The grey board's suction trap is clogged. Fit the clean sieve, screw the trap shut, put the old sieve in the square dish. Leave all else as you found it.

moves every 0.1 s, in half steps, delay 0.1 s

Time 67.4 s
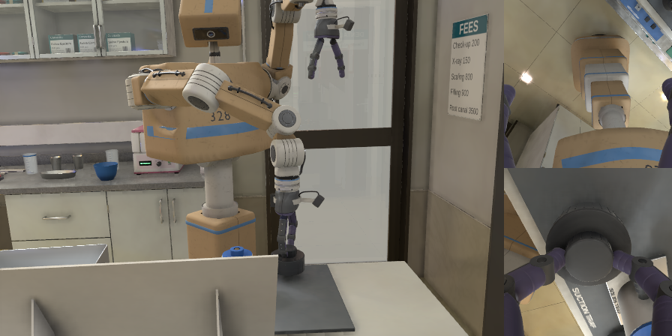C511 R520602504500600501464500407036t500474645i500527646e474504519 L556497572501600498428500430126t500575646i500426647e532443631

R498510502
hold
hold
hold
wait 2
R496498502
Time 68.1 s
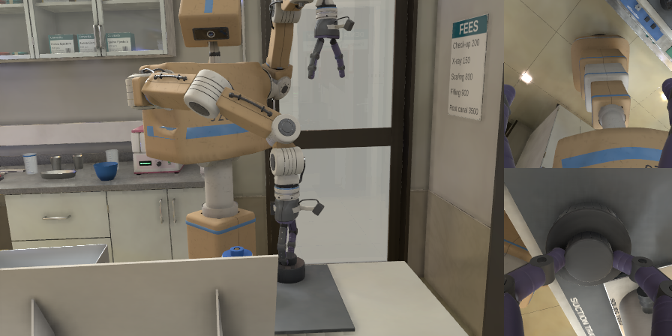C511 R520604504500600500464500407036t500474645i500527646e474506519 L556497572501600498428500430126t500575646i500426647e532443631

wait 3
R498498504500502500500t500512497i500482495
R498498504500506500500t500501500i500499500
R496496502500508500500t500498500i500502500
R496498502500508500500t500496500i500503500
R498498502500508500500t500493500i500506500
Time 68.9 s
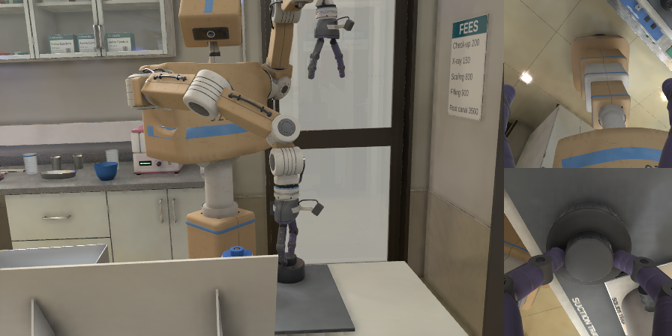C511 R520604504500600500460500408042t500471646i500529646e473506519 L556497572501600498428500430126t500575646i500426647e532443631

R498494504498508500500t500493500i500506500
R498476504498502500500t500496500i500504500
R496456502500498500500
R490432501
R478418497500496500500
